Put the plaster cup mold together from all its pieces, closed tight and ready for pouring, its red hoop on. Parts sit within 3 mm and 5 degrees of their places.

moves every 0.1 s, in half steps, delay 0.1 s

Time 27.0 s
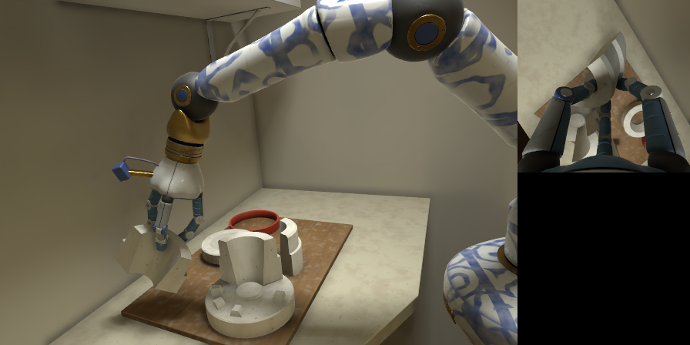C515 R452564390466594501506501600028t500485649i521516648m481515647e551487367

R508496482542446490500
R509496484539446484500
R511496485539446478500
R509498484537444475500
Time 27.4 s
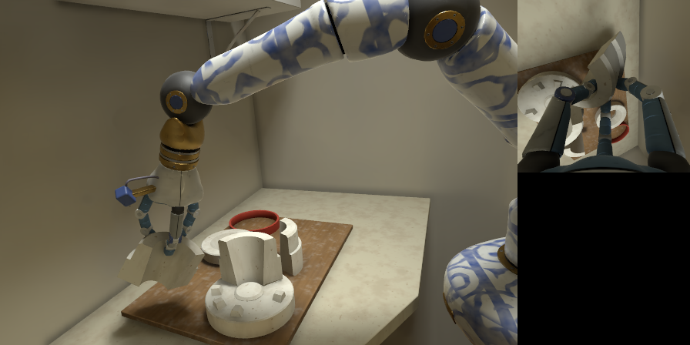C515 R455564387472594518459471586028t500484649i521516648m481515647e552487360

R512498484531444472500
R513498488527444470500
R515496489523442469500
R515498489519442467500
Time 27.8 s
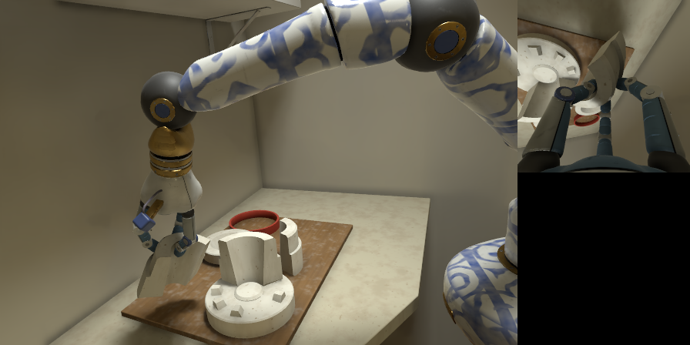C515 R457564384481594527425468558028t500484649i521516648m481515647e550490359

R516496491516442467500
R516498491513440467500e492512500
R516498491509440468500
R517498492507438469500
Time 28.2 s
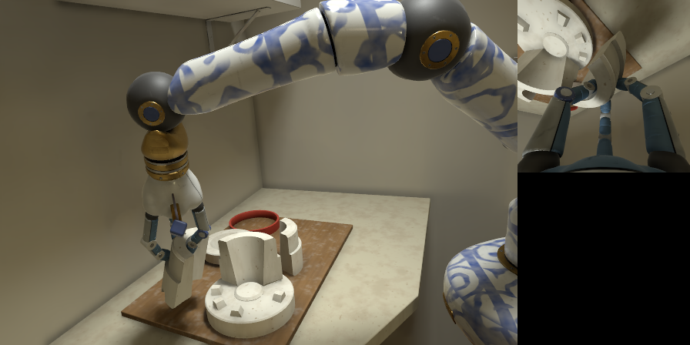C515 R461564382492595531401488511028t500484649i521516648m481515647e548492359

R520498495506438471500
R523498496504438472500
R529500490502440472500
R535500488501444475500
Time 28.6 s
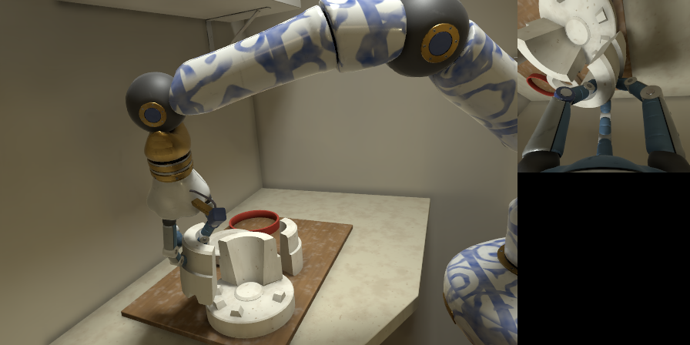C515 R466564381497595531406508466028t500484649i521516648m481515647e549490361

R536506489501464483500
R530508492500486494500
R517506495
R506500497
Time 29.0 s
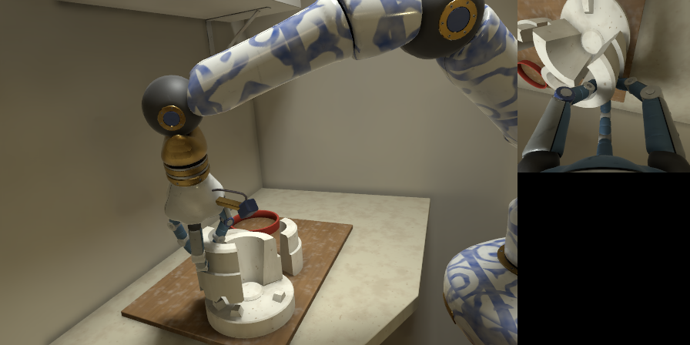C515 R472566379498595531414515451028t500484649i521516648m481515647e553486361

hold
R501498499500500497500
hold
R500496500500500500500
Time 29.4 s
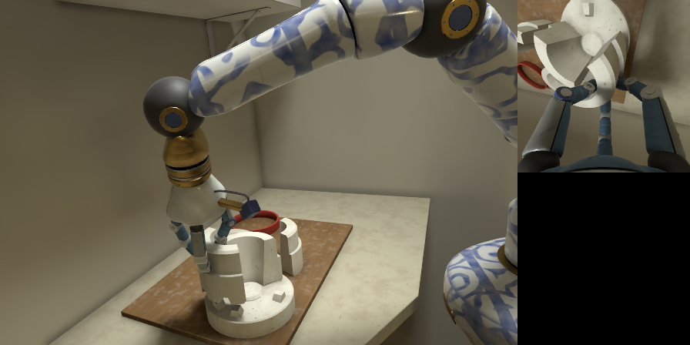C515 R472566379499595531414516451028t500484649i521516648m481515647e553486361

R501498501
R507502502
R510506502500498500500
R513510502
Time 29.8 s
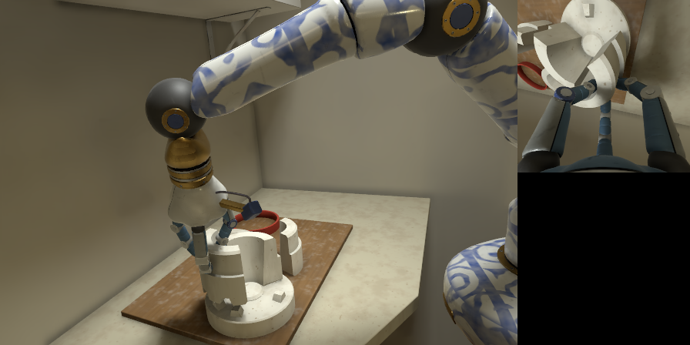C515 R473567379499595531414515450028t500484649i521516648m481515647e553486361

R511512503
R508514503
R505514503
R504514502
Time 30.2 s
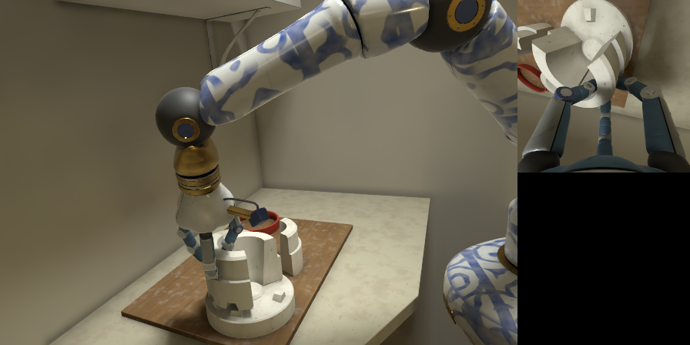C515 R475570380499595531415515450028t500484649i521516648m481515647e555484361

R503510500
R503510500
R503508500
hold
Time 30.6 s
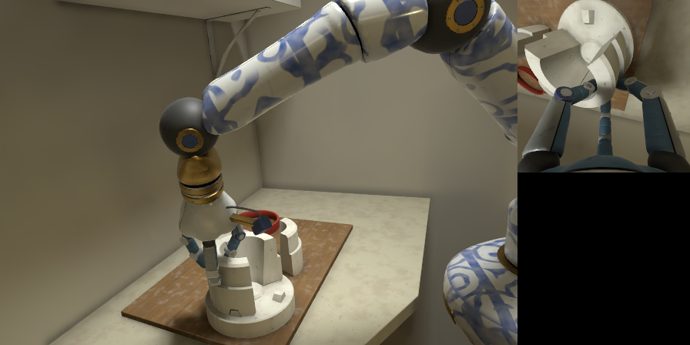C515 R476573380499595531415515450028t500484649i521516648m481515647e554485360

R500498500
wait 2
R500500500t500506498i498496499m501496500
Rt500502500i499499500m500499500
Rt500500499i501500500m499500500
Rt500500499i501500500
Rt500499499i502500500m498500500
Rt500499500i503501500m497501500
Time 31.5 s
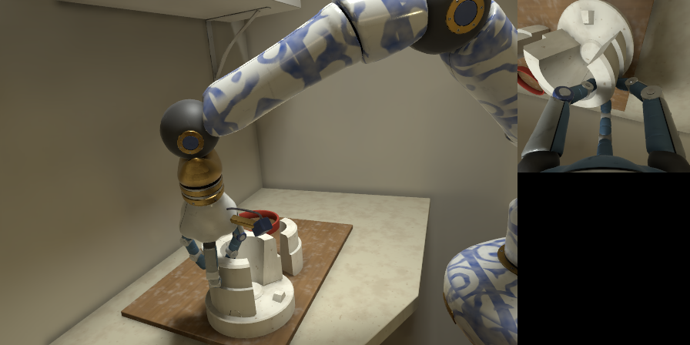C515 R476573380499595531415515450032t500481649i522517648m480516647e554485360

Rt500495499i505501499m494502500
Rt500485497i508502498m490503499
Rt500483497i511504498m487505499
Rt500484498i514506499m485506499
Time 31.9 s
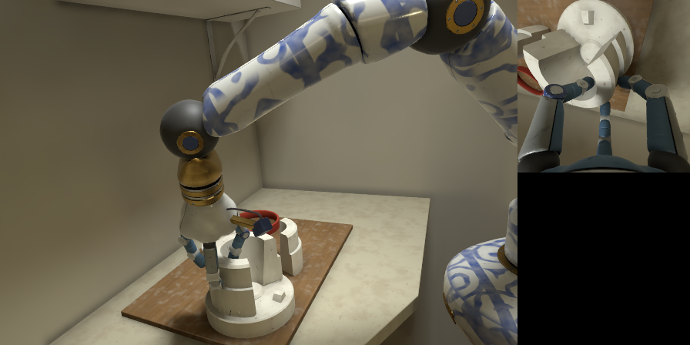C515 R476573380499595531415515450052t500468647i530519647m470519647e554485360

Rt500490500i510504500m489504500
Rt500495500i504501500m495502500
R500488500i499499500m500499500
R501468501i497498500m502498500
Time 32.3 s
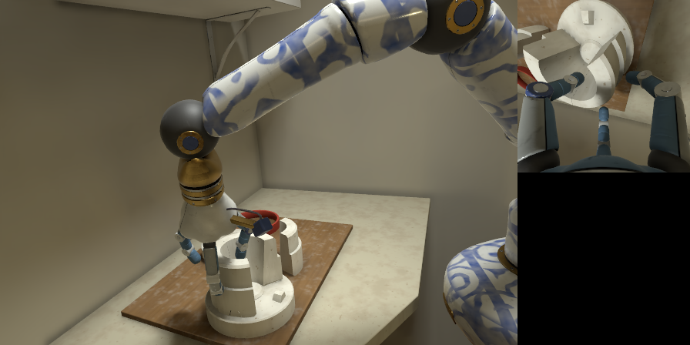C515 R476572380499595531415515450071t500459647i538522647m461523646e554485360

R504452502m503498500
R505446503499498499500
R507448507500490497500m502499500
R513458515500482494500
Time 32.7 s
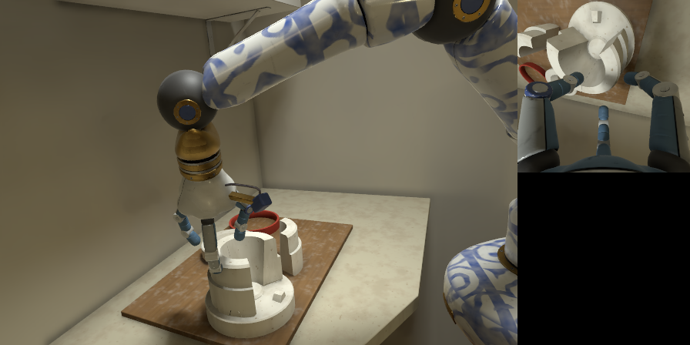C515 R476562381498595531417516447067t500459646i536521647m463521646e557481362

R520466522502468493500
R527474527503452489500
R532484533505438485500
R535492539505428482500
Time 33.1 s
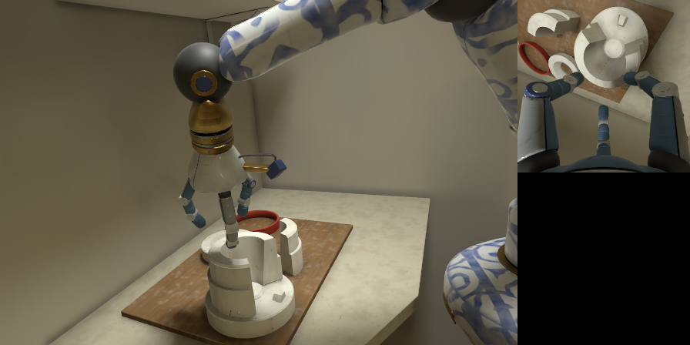C515 R481556386495595531440522423067t500459646i536521647m464521646e564475367

R536498540505424482500
R537502539507422481500
R537506539507420481500
R536510540508420482500
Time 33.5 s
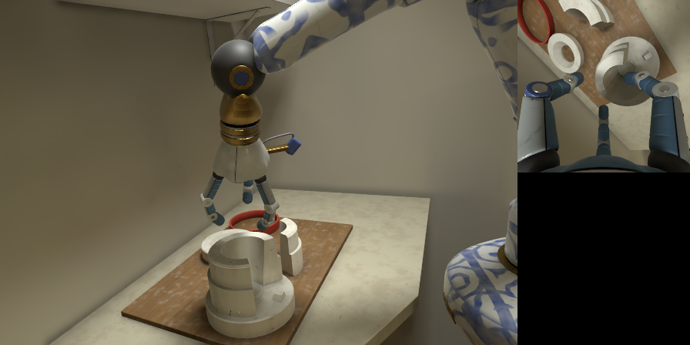C515 R488556394490595531487529405067t500459646i536521647m464521646e571470372

R536512540511422482500
R537514539511422482500
R536514537511422482500
R535514539512422481500
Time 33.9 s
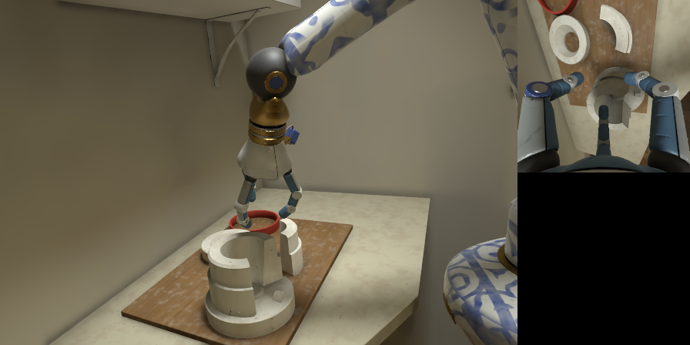C515 R496559402485594529545533417067t500459646i536521647m464521646e579465378

R535516539514422482500
R535518536514422482500
R539520540514422482500
R540524545514424482500
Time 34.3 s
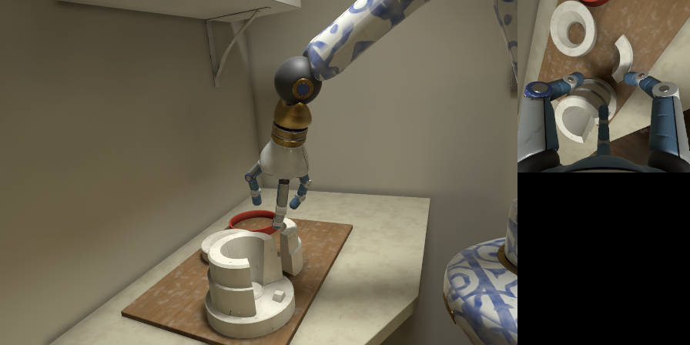C515 R504563411479594527589530466067t500459646i536521647m464521646e587462383

R539524543512440487500
R535520539509464492500
R524514527504484496500
hold
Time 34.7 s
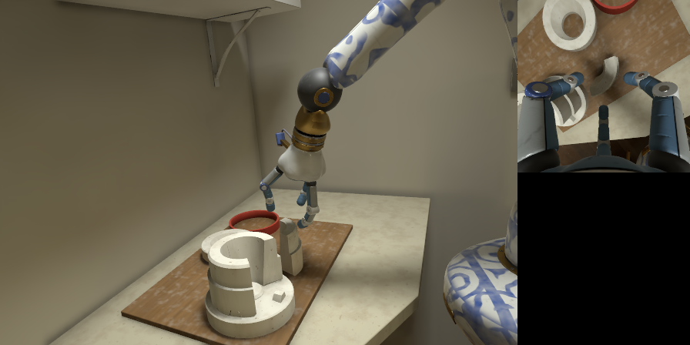C515 R511567419477594526597525495067t500459646i536521647m464521646e591461385

R501502501
hold
hold
R499508501
R494520503
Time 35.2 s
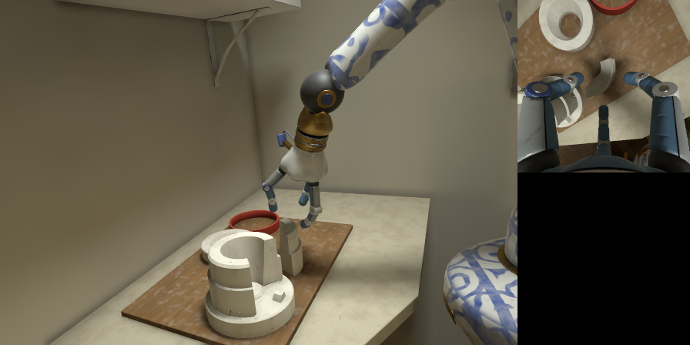C515 R511568420477594526597525496067t500459646i536521647m464521646e591462388

R493536504
R496546504
R499546501
R500540500
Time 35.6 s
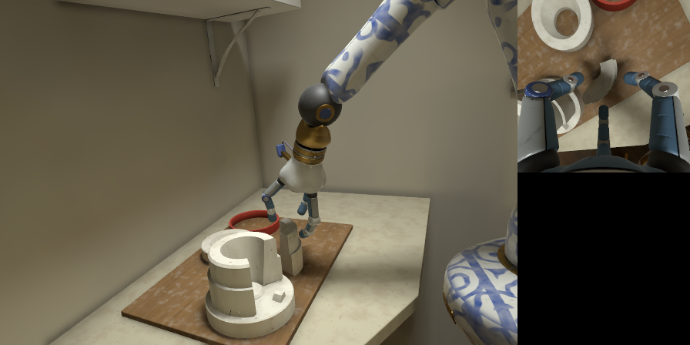C515 R510576420477594526597524496067t500459646i536521647m464521646e585464390

R500526500
hold
hold
hold
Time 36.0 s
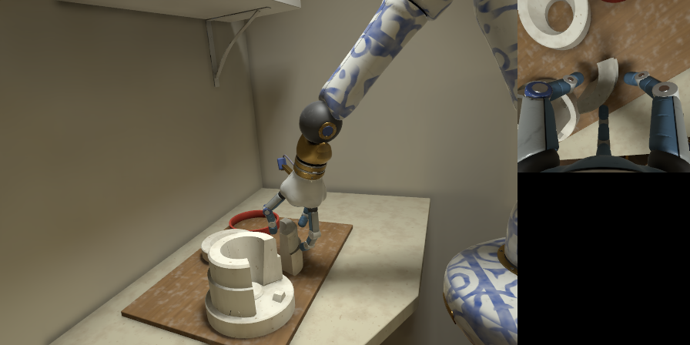C515 R510581420477594526597524496067t500459646i536521647m464521646e583465390

hold
Rt500513500i489494500m510494500
Rt500508504i491495501m509495501
Rt500508504i491495501m509495501
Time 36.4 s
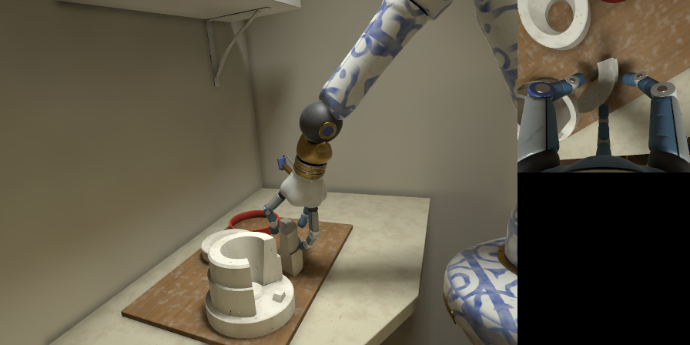C515 R510580420477594526597525496055t500465647i531518647m468518647e583465390

Rt500510502i490494499m509495500
Rt500515499i491494499m510495499
Rt500517498m507496499
R500500500t500516497i496497500m508495499
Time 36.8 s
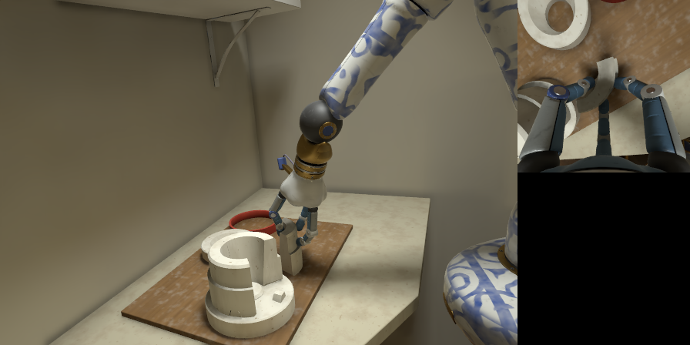C515 R510580420477594526597525496030t500479650i521512647m479513647e583465390

Rt500518495i494496499m510493498
Rt500521492i492494497m510491497
Rt500524489i490491496m511487495
Rt500526486i488488494m511484493
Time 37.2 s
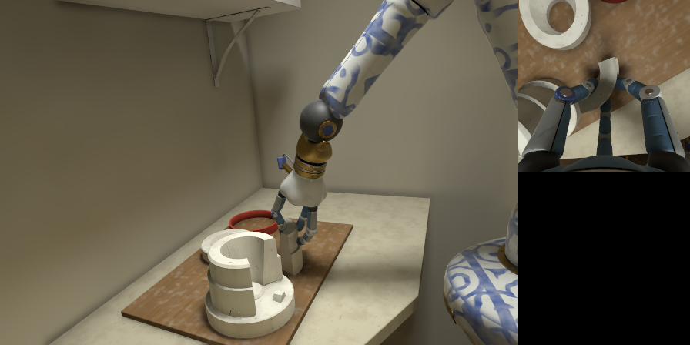C515 R510580420477594526597525496029t500483650i520514648m480515649e583464390

Rt500527485i488486493m510481493
R501502501t500527485i489484493m509480493
R501492501
R500478500
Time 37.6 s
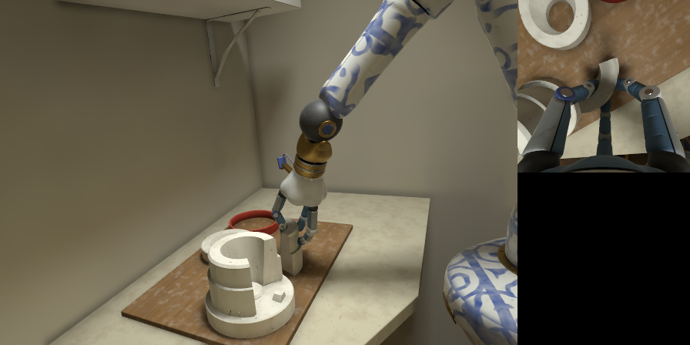C515 R510580420477594525597524496028t500484650i519514648m479515649e583464390

R500458500
R501446499
R501450499
R501464501
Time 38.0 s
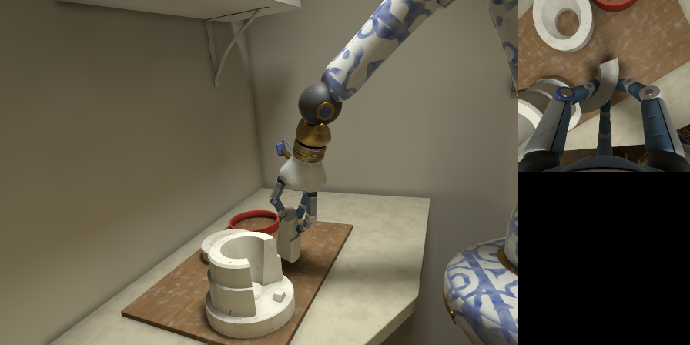C515 R510570420477594526597525496028t500484650i519515648m479515649e589462388

R500480500
hold
R500498500
hold
R501496499
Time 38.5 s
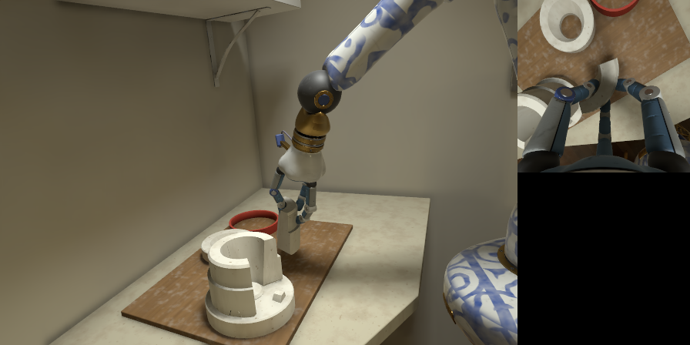C515 R510568420477594526597525496028t500484650i519515648m479515649e591462388

R503488492
R507480483500502500500
R513478467500508500500
R520482447499512499500
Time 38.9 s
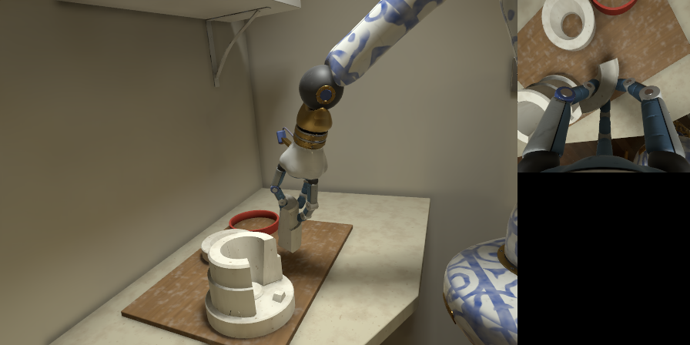C515 R511565418478594526597525495028t500484650i519515648m479515649e592461387

R525488429497518497500
R526492424497522497500
R518496425497522497500
R508498428497522494500
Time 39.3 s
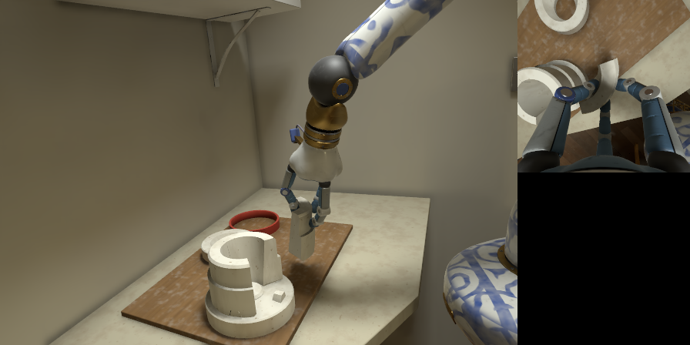C515 R517563401484595528595523480028t500484649i519515648m479515649e597460381

R496498436497520494500
R486496440496518496500
R479496444497518497500
R470496446497518497500
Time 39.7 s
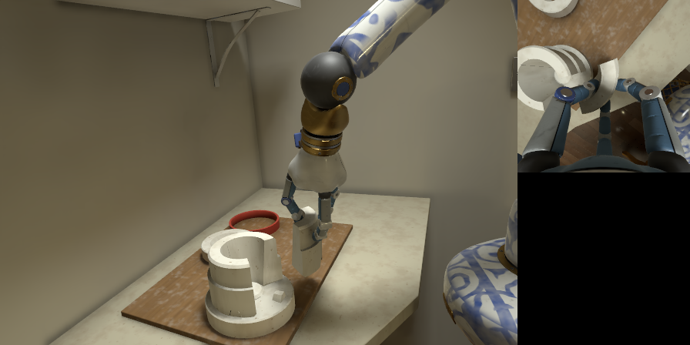C515 R515563389490595528593519467028t500484649i519515648m479515649e593461380

R460498452497518497500
R454500461497516497500
R452502473497512497500
R453504486499508499500
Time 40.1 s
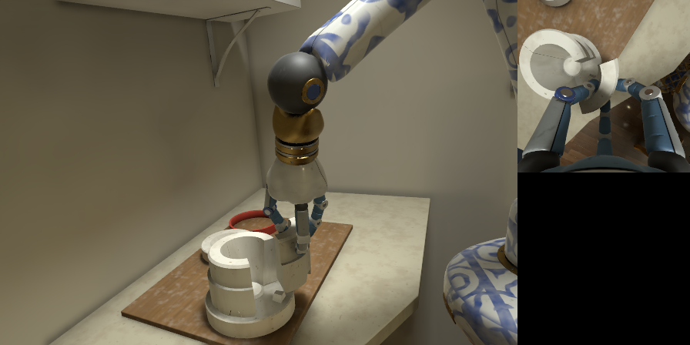C515 R506563379497596528588515455028t500484649i519515648m479515649e579465380

R456506499
R464506508
R480502507
hold
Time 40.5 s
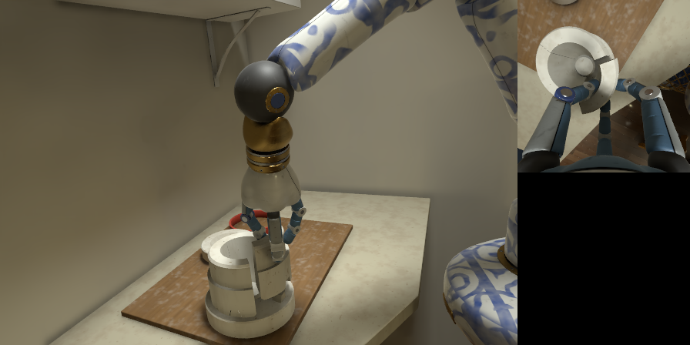C515 R498564380498596527587515453028t500484649i519515648m479515649e572469381

hold
hold
R497504494499512501500
R493508490497522500500
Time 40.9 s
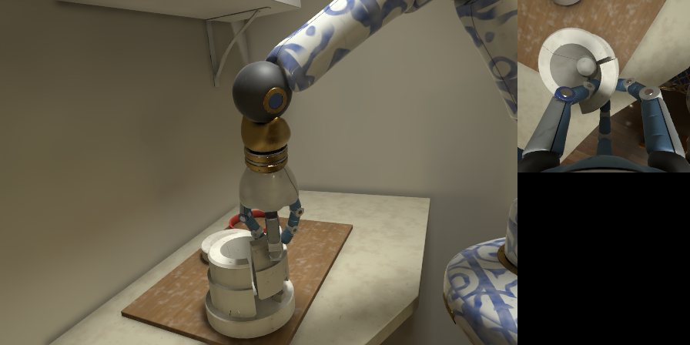C515 R498565379498596527586515451028t500484649i519515648m479515649e572469380

R491512492497520500500
R490516498500512500500
R493516501501506501500
R494516503
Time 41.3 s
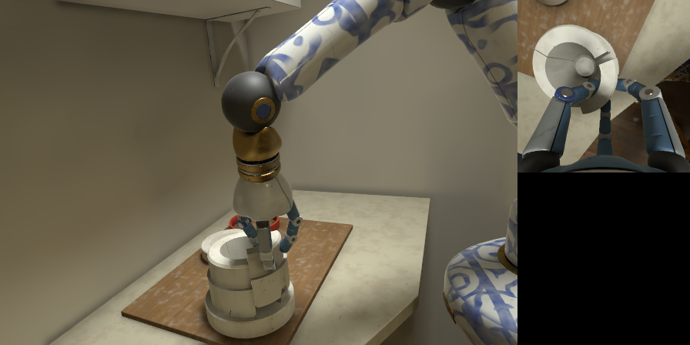C515 R497568378502596527580515442028t500484649i519515648m479516649e568471380

R496514504
R496512501
R496516501
R497520503t500510496i498495498m503493497
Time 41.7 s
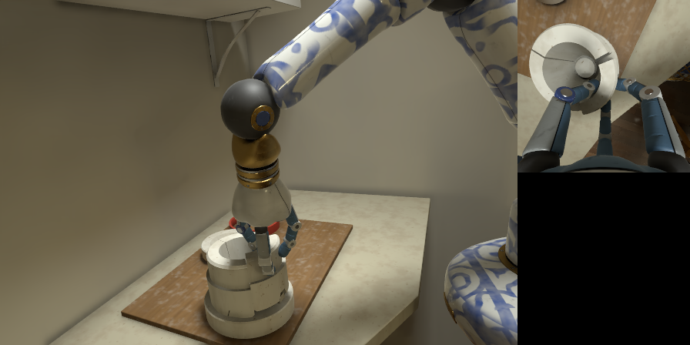C515 R496569379501596527580515442028t500484649i519514648m480516649e567472380

Rt500517493i498491498m504488496
Rt500522490i497488497m504484495
Rt500523489i495484496m507482494
Rt500525487i493482495m509481493
R500512503t500526485i493481494m508481493
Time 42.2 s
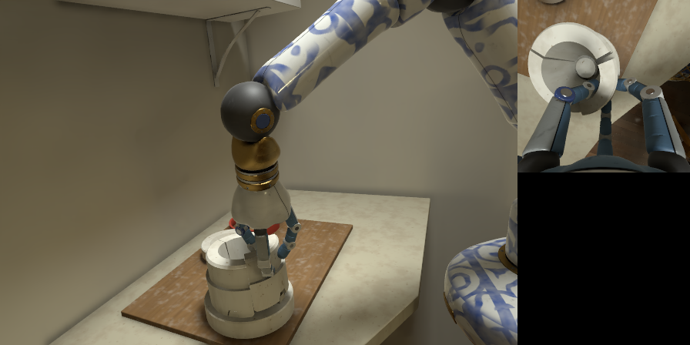C515 R496570379501596527580515442028t500484650i520514647m481516647e567472380

R500502500
R500492500499498499500
R507488505500488503500
R512488508501478507500
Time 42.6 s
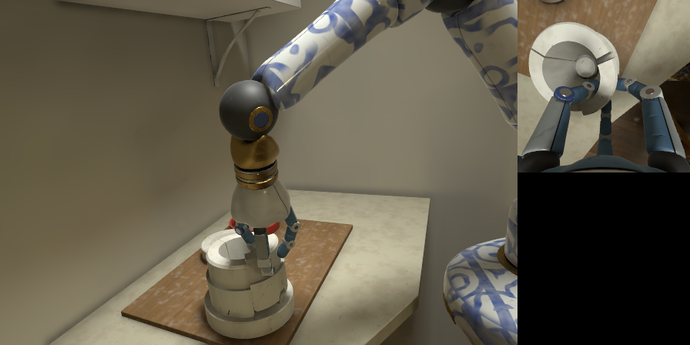C515 R496569379501597526581515443028t500484649i520514647m481516647e567472380

R511492506500484506500
hold
R500500500500498500500
hold
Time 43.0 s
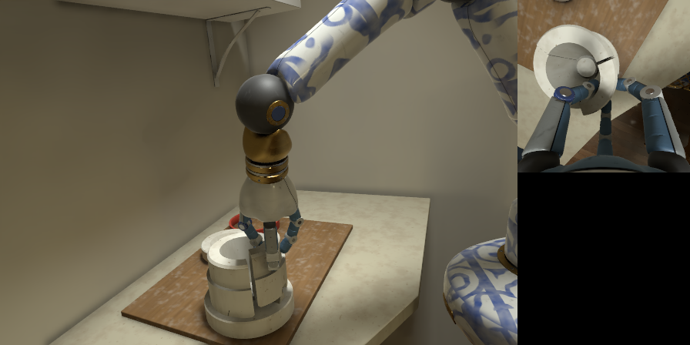C515 R497569380495596526585517451028t500484649i520514647m481516647e571469381

hold
R497500500497504500500
R496502501496508498500
R497506503496506498500
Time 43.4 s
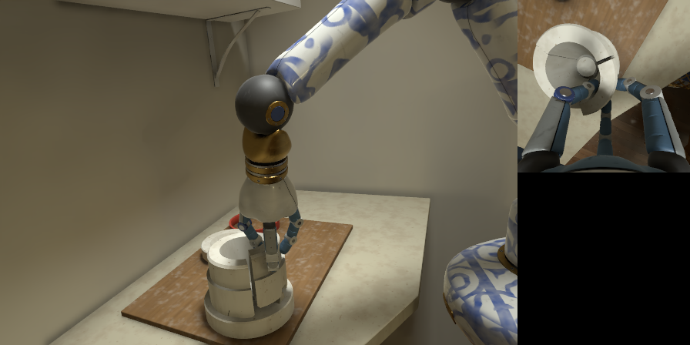C515 R497569380496597525584516448028t500484649i520514647m481516647e571470381

R497508503
R499510501
R497510500
R497510500
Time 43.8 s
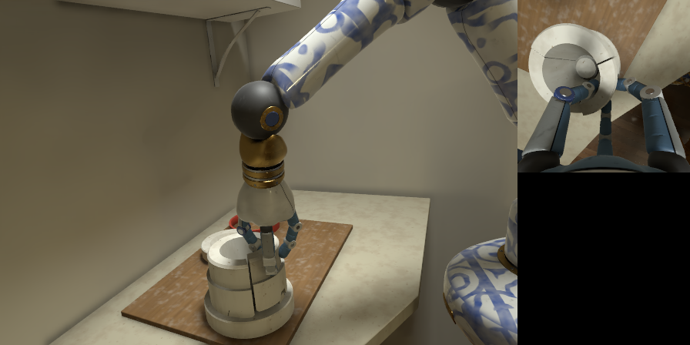C515 R497571380497597524584515447028t500484649i520514647m481516647e569471382

R499510501
hold
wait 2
R501500499t500504499i499498500m501497500
Rt500501500i499500500m501500500
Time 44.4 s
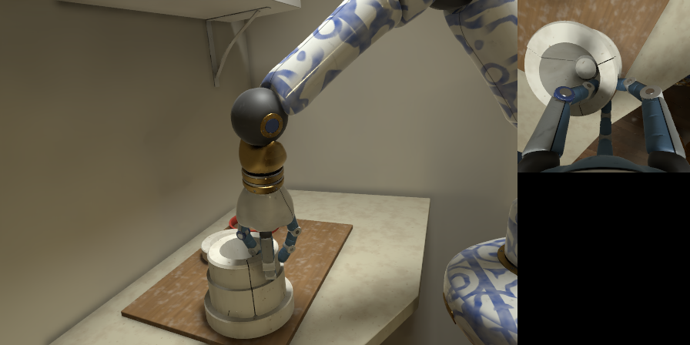C515 R496573380497597524584516447028t500484649i520514647m481516647e568471382

Rt500499500i501500500m499501500
Rt500499499i502500499m498500499
Rt500499499i502500500m497501500
Rt500498499i503501500m497501500
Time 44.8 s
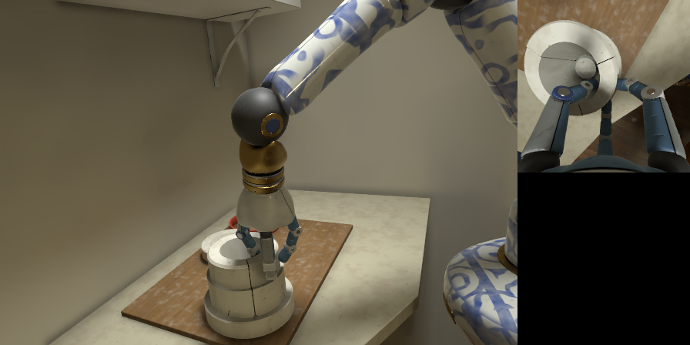C515 R496573380497597524584516447032t500481649i521515647m479517647e568471382

Rt500490498i507503500m492502500
Rt500483497i511504499m488503499
Rt500483498i514506499m485505500
Rt500487499i513506499m487505500
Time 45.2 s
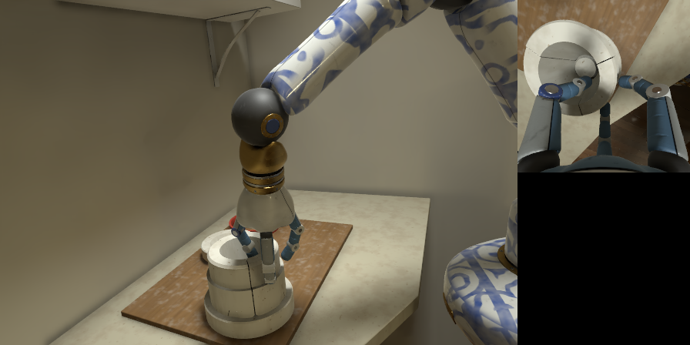C515 R496573380497597524584515447057t500465647i532519647m468520647e568471382

Ri507503500m492503500
R500496500m497501500
R501476501t500493500i505503500m494503500
R501454501t500488500i510505500m490505500
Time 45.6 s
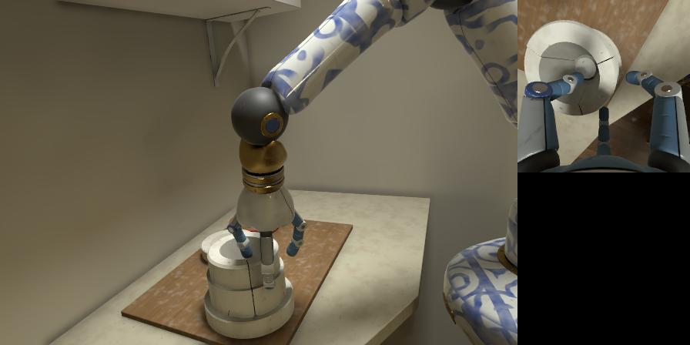C515 R496572380497597524584515447072t500458646i539523647m460523647e568471382

R500440506t500484500i514508500m486508500
R499436514500502500500t500483500i516509500m485509500
R498444531499506501500t500483500i516509500m484509500
R499458547499510501500t500484500i516509499m484509499
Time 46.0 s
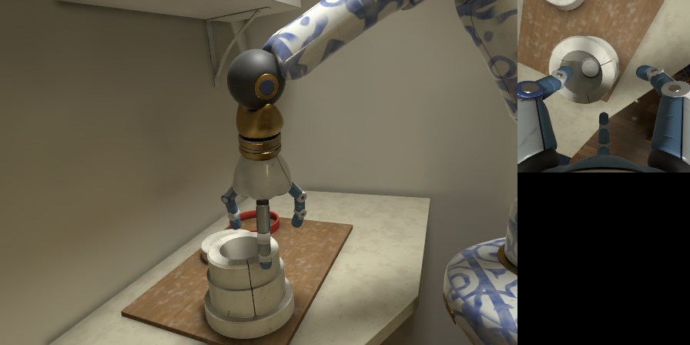C515 R496560382497597523583516447110t500439647i555532647m444533647e573468382

R495474561497514503500t500482500i514508500m487507500
R493490570494518503500t500488500m493504499
R491502583493526504500
R492512593491532505500t500498500
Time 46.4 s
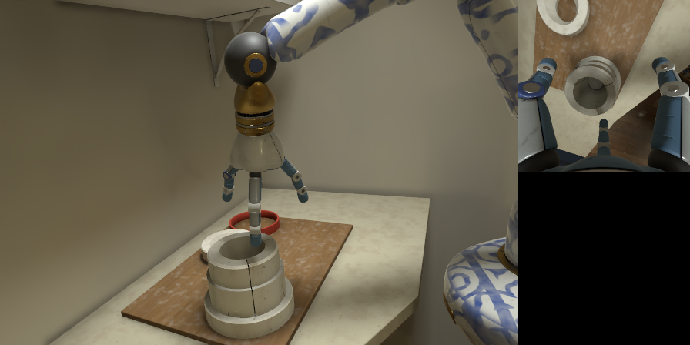C515 R495555396497598520576515437142t500419647i571541647m429541647e575467386

R491522604490538507500
R492530614490542507500
R489536620490546507500
R489542623488546505500
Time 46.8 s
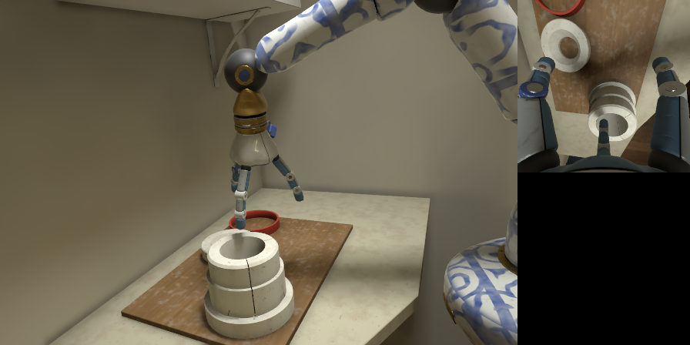C515 R493560418498599513554512416142t500418647i571541647m430541646e572471394

R489544623487546504500
R489546623489546502500
R489546623491548502500
R489546620491546502500
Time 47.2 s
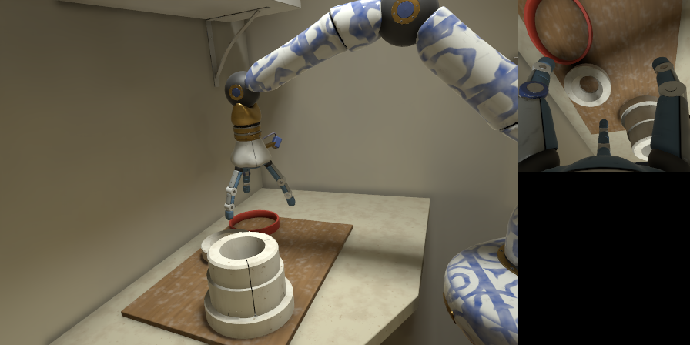C515 R490572447500600503517503402142t500418647i571541647m429541646e561484411

R489544614491538502500
R490540606494528500500
R491532583497516500500
R493522558
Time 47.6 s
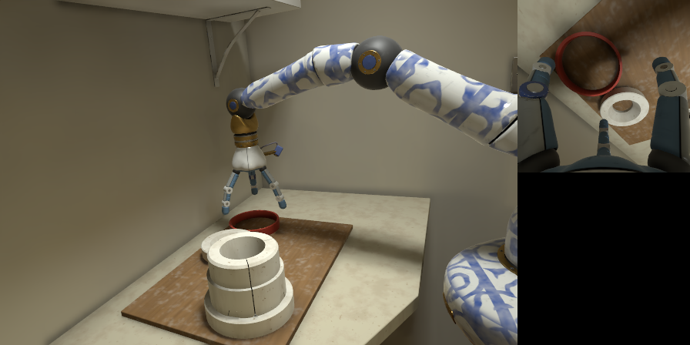C515 R488579467501600498496498400142t500418647i571541647m429541646e555499422

R497510530
hold
R500500500
hold
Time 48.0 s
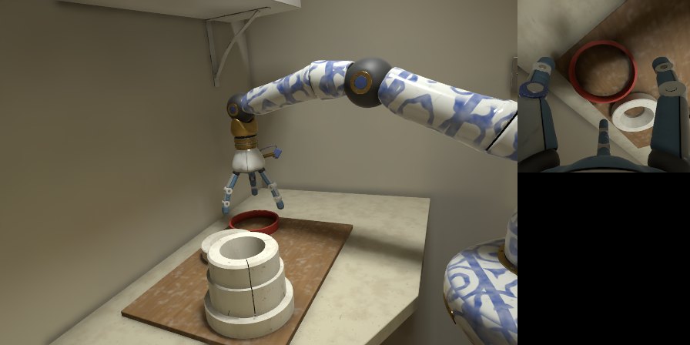C515 R488582473500600498495498400142t500418647i571541647m429541646e553507427

R499502499
R496514498
R495530497
R495544497
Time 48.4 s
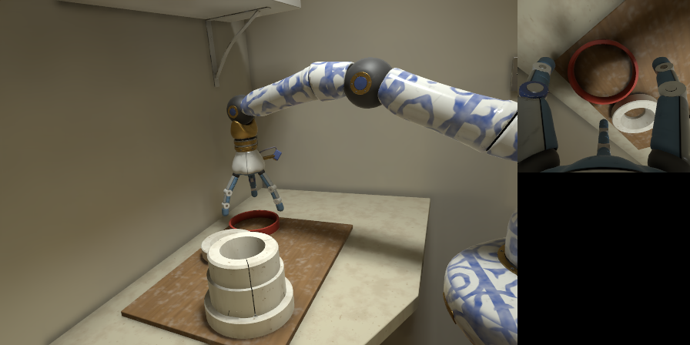C515 R487584473500600498495498400142t500418647i571541647m429541646e553507427

R497550497
R497548500
R499536501
R500520500
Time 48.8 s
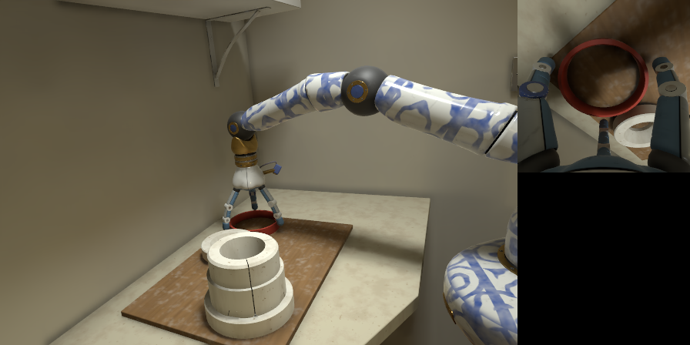C515 R487594472500600498495498400142t500418647i571541647m429541646e552511427

hold
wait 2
Rt500505500i495497500m505497501
hold
Rt500504500i497498499m505497500
